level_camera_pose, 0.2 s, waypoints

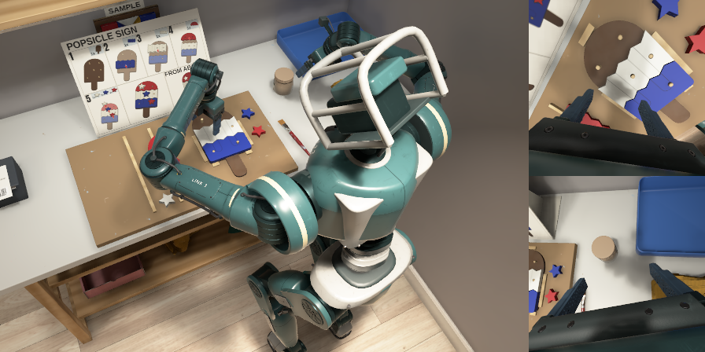R 196 998 1127, -33 87 37, 75 0 66, 110. L -138 1069 933, -7 100 0, 79 5 -61, 80. Base. Camera 1158, 3 82 57, 100 -4 0
R549749532467587537575500566110 L466767483493600500579505439080 B500500500

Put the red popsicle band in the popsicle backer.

L455767479489599499595510470088
